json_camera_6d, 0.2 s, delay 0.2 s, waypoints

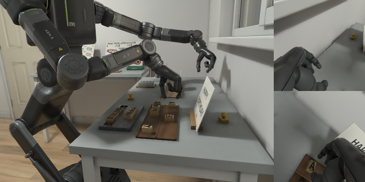R 146 21 832, 4 97 25, 98 1 -18, 22, tips 15 21 124, 15 73 125, 6 43 74, -10 40 66, -21 39 59. L 343 -108 1008, -32 94 -14, -72 -14 68, 19, tips 15 -23 124, 15 -70 125, 6 -44 75, -10 -40 66, -21 -39 60. Base. Camera 292, -4 -97 -25
{"right": {"position": [0.146, 0.021, 0.832], "rotation": [0.179, -0.254, 0.951, 0.983, 0.007, -0.183], "gripper": 0.022, "thumb": [0.015, 0.021, 0.124], "index": [0.015, 0.073, 0.125], "middle": [0.006, 0.043, 0.074], "ring": [-0.010, 0.040, 0.066], "little": [-0.021, 0.039, 0.059]}, "left": {"position": [0.343, -0.108, 1.008], "rotation": [-0.613, -0.319, -0.723, -0.724, -0.141, 0.676], "gripper": 0.019, "thumb": [0.015, -0.023, 0.124], "index": [0.015, -0.070, 0.125], "middle": [0.006, -0.044, 0.075], "ring": [-0.010, -0.040, 0.066], "little": [-0.021, -0.039, 0.060]}, "base": [0.000, 0.000, 0.000]}

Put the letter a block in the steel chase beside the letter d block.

{"right": {"position": [0.150, 0.021, 0.833], "rotation": [0.177, -0.253, 0.951, 0.983, 0.001, -0.183], "gripper": 0.022, "thumb": [0.015, 0.022, 0.124], "index": [0.015, 0.073, 0.125], "middle": [0.006, 0.044, 0.073], "ring": [-0.010, 0.040, 0.065], "little": [-0.021, 0.039, 0.058]}, "left": {"position": [0.341, -0.109, 1.008], "rotation": [-0.611, -0.319, -0.725, -0.725, -0.142, 0.674], "gripper": 0.018, "thumb": [0.015, -0.023, 0.125], "index": [0.015, -0.070, 0.125], "middle": [0.006, -0.044, 0.074], "ring": [-0.010, -0.040, 0.066], "little": [-0.021, -0.039, 0.059]}, "base": [0.000, 0.000, -0.001]}
